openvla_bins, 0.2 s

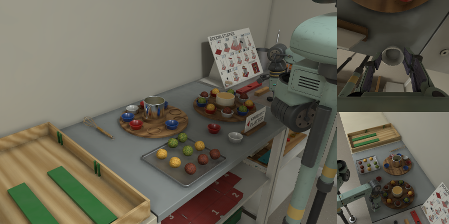R 482 -20 1324, 12 92 38, 47 -39 79, 54. Base. Camera 1445, 2 -89 -45

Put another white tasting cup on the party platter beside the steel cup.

114 100 114 128 128 128 110 128 128 128
